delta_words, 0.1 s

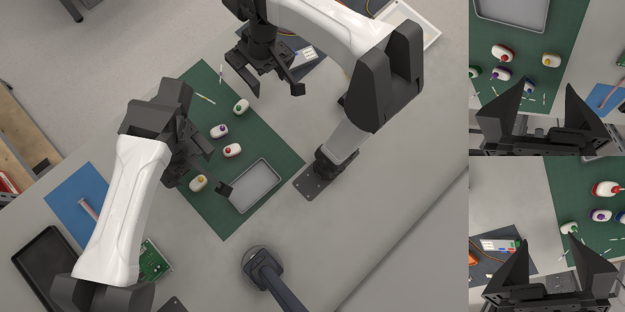R 86 636 320, 1 100 -7, -78 -4 -63, 75. L -90 641 112, -2 100 2, -74 -1 -67, 75. Camera 1556, 0 97 22, 100 0 0

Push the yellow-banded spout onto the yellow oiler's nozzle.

R close 9 L close 7
